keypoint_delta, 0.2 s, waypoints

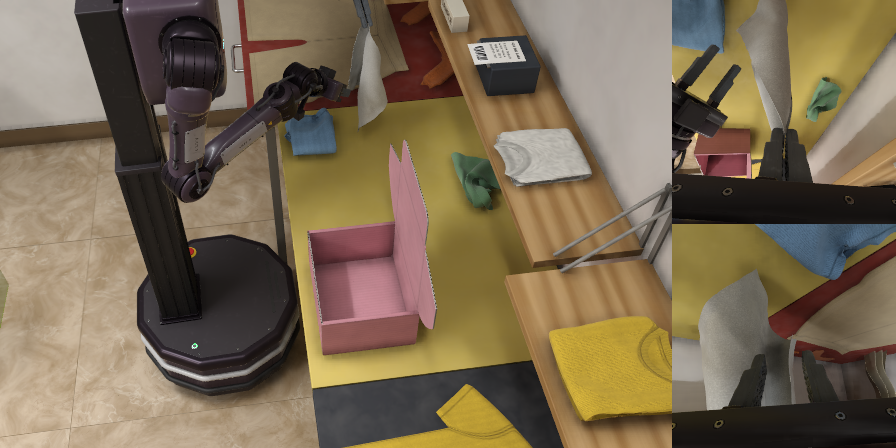R -2 1229 1555, 45 64 62, -81 0 59, 36. L 68 1054 1599, 29 85 -44, 95 -18 27, 3. Base. Camera 1397, -1 75 66, 100 1 0

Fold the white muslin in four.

R505508509 L500500500504499501495501499 B500500500
